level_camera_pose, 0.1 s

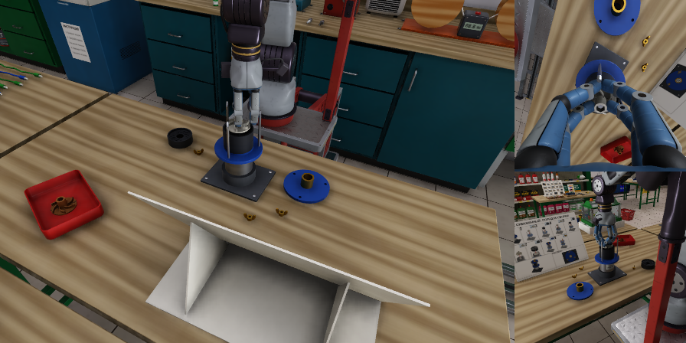R -15 416 666, 0 100 0, 8 0 -100, 0, tips 18 -4 146, 18 8 146, -18 15 146, -18 -15 146. Base. Camera 611, 2 66 75, 100 -3 0
R496604416500600500508500400000t500500500i500500500m500500500r500500500 B500500500

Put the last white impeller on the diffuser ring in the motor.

R496605416500600500508500400004t500492500i500505500m500501499r500499499
